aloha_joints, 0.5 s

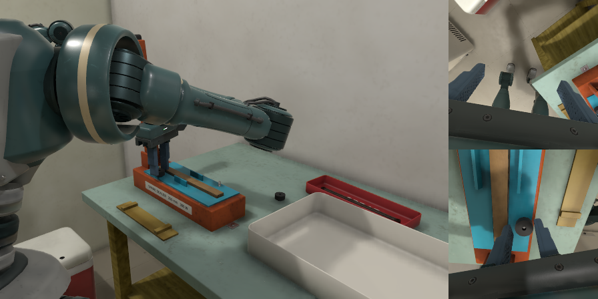R joints 56 51 -63 126 -108 101 0, 355 -191 82, 1 0 -100, -93 36 -1, 33. L joints 87 26 -77 93 88 -102 66, 473 87 192, 0 0 -100, 0 -100 0, 110. Torso joints 393. Base. Camera -517 -463 462, 93 11 -34, 12 -99 0
[1.517, 0.454, -1.337, 1.623, 1.532, -1.783, 1.159, 1.00, 0.974, 0.894, -1.106, 2.206, -1.884, 1.762, -0.003, 0.30, 0.393, 0.000, 0.000, 0.000]

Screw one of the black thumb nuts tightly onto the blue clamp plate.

[1.517, 0.455, -1.337, 1.623, 1.532, -1.783, 1.159, 1.00, 1.022, 0.911, -1.163, 2.207, -1.862, 1.724, -0.719, 0.30, 0.393, 0.000, 0.000, 0.000]
